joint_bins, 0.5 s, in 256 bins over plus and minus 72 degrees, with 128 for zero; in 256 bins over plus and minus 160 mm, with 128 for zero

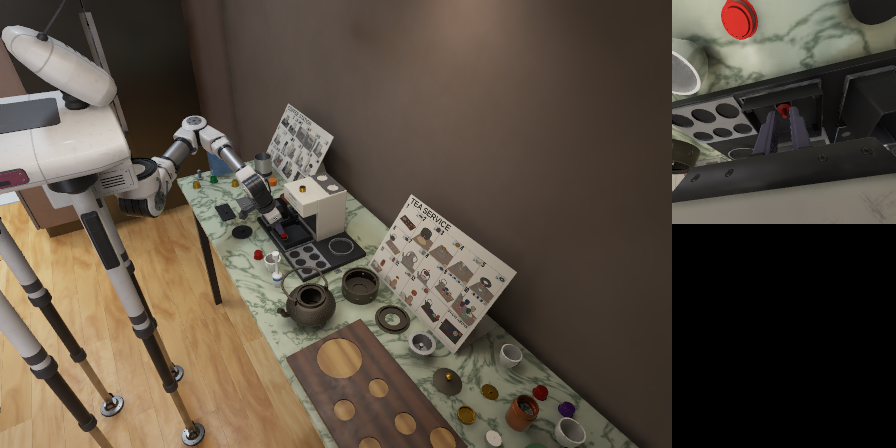R joints -51 101 94 136 106 78 92, 637 -98 77, 34 0 -94, 1 100 0, 17. Torso joints 667. Base. Camera 193 -1096 964, 45 64 -62, 84 -54 4

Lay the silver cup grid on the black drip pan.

112 130 117 142 117 131 132 99 128 128 128 128
